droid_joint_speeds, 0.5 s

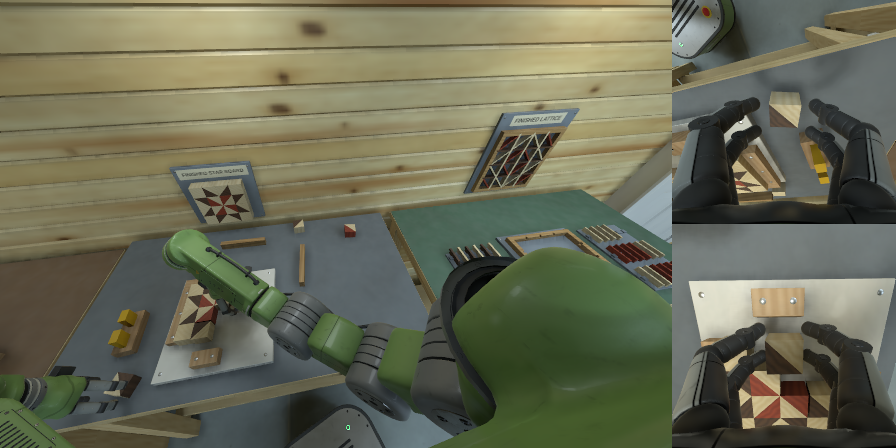R joints -31 27 40 40 104 156 -19, 531 40 79, -8 -20 -98, -94 34 1, 39, tips 18 -27 146, 18 27 146, -18 28 147, -18 -28 147. L joints 32 -20 78 53 141 135 -24, 466 383 70, 17 -12 -98, 58 82 0, 54, tips 18 35 147, 18 -35 147, -18 -35 146, -18 35 147. Torso joints 710. Base. Camera 104 -39 720, 62 -36 -70, -50 -86 0

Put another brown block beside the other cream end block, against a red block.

[-0.02, 0.05, -0.17, 0.04, 0.19, -0.22, 0.22, 0.57, 0.000, -0.016, 0.000, 0.000, 0.017, 0.000, 0.000, 0.025, 0.002, 0.000, -0.024, 0.001, 0.00, 0.00, 0.01, 0.00, -0.01, 0.01, -0.01, 0.57, 0.000, 0.000, 0.000, 0.000, 0.000, 0.000, 0.000, 0.000, 0.000, 0.000, 0.000, 0.000, -0.004, 0.000, 0.000, 0.000]
